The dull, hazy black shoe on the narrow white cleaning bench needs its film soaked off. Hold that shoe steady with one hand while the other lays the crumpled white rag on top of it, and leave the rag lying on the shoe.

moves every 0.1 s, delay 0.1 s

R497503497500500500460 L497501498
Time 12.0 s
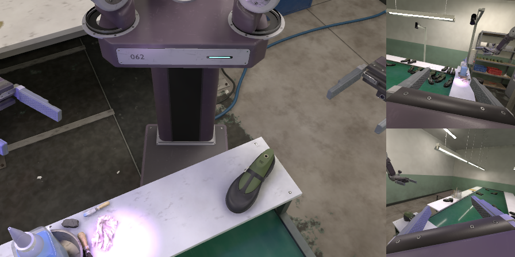C554 R434622337587507452456467416110e402573394 L585636361419507441442507581110e601581411

R497506496501501500460 L496503497501500499500
R498511495503502501460 L494506498502499498500
R501521495506505502470 L490512500504498496500
R503532493509508504500 L485519501507497494500
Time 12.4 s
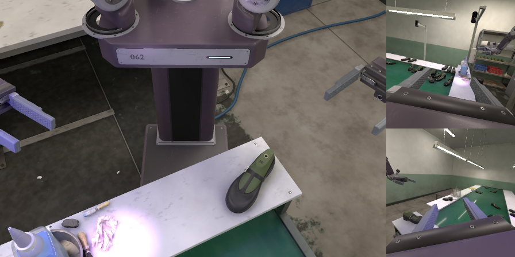C554 R434625336586509450455469416055e402573394 L583638360420510441441507581110e600580411

R505541492512510505500 L481526501509496492500
R505547492514511506500 L478531501511496491500
R504551491515512506500 L476533501512495490500
R504552491515512506500 L475534502512495490500
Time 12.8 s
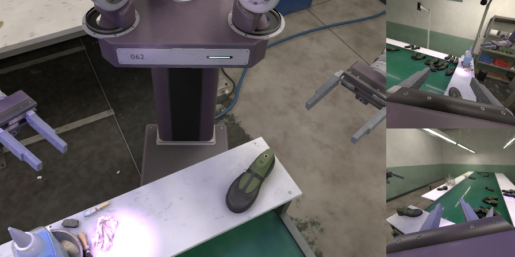C554 R437642334577524441444479420048e403573392 L575649362426526439437503578110e597575411

R504552491514512507500 L475535502513495490500
R505552492515512507500 L476536502513495489500
R505552493515512506500 L477537502512496489500
R505553493514513506500 L477537503512496490500
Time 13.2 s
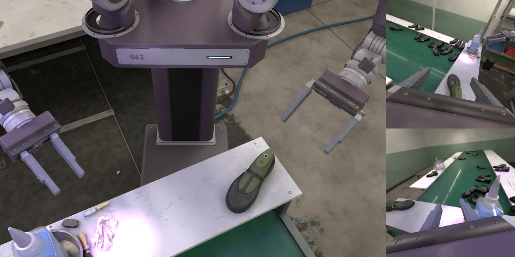C554 R440663331563543436432490427048e406576387 L565663363436547440431499573110e593570409

R505554493514513507500 L476538502512495490500
R504555494515512507500 L476539502512495490500
R504554494514512506500 L477537503512495490500
R504551494513511506500 L480534503511496491500
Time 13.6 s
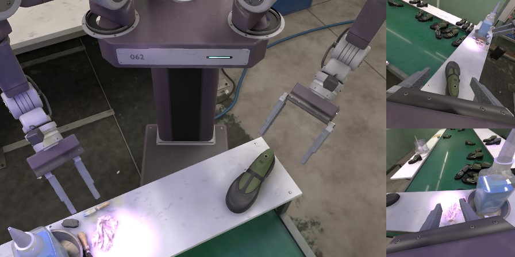C554 R443688329545563437419498441048e413586375 L555681365449568446426497567110e588572398

R503541495511509505500 L484526502508497493500
R502528495507506503500 L489518501505498496500
R500515497503504501500 L494510500503498498500
hold
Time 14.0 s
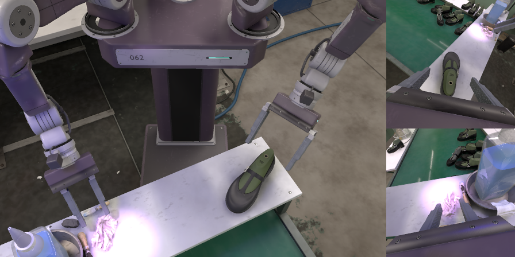C554 R444701328536572441414500449048e419592370 L550689366456575451423497564110e584576390

L499502499
R500501498
R500502498500499500497
R502503495 L499505500
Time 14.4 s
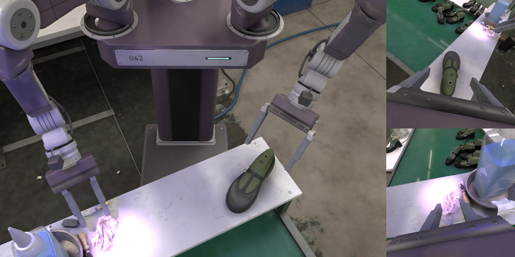C554 R445701328535572440414500449048e420592370 L550689366456575451423497564110e585576391

R505506490 L498511501
R507511485 L498519501
R508518483501500500500 L497526499
R507520485 L496526498
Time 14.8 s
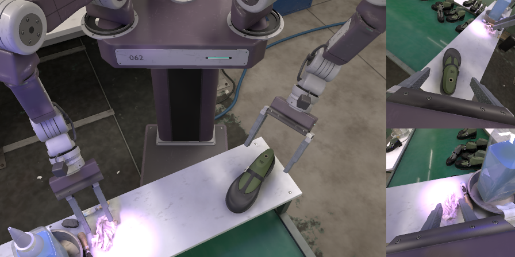C554 R447704324536572441414500448045e422594368 L550694367456575451423497564110e587580389

R503518490500500500460 L495521497500500499460
R499514494500500500460 L496513497501500499460
R498508496500500500492 L496507497501500500460
R498507498501500500495 L498503497500500500460
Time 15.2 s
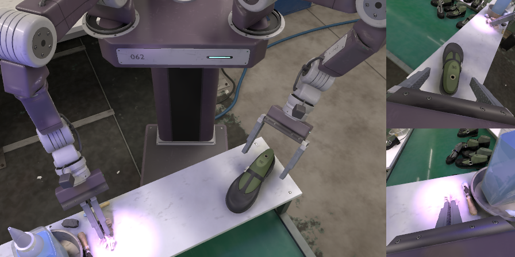C554 R449709321536572441414500448005e425600366 L550701367456576451423497564094e588589385

L498502497500499500460
hold
hold
hold
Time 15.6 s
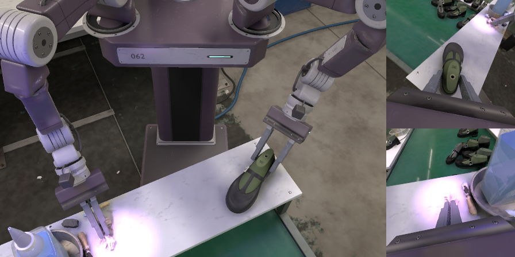C554 R449709321536572441415500448004e424600366 L550702367456575451423497563047e588590385

hold
R503499499501500500500
R508490500501499500500
R517478502501497499500
R526471506501496498500
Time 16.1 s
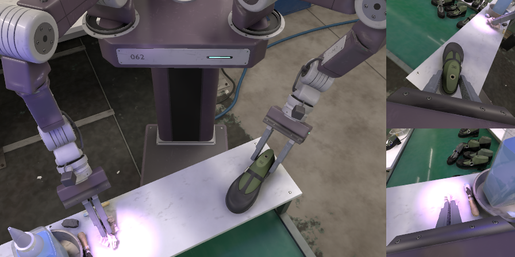C554 R453704322536573442415500447004e427595366 L549702367457576451423497563047e588590385

R535470509501495497500 L499501499
R542474511502494496500
R547482513503493496500
R551490514503493496500
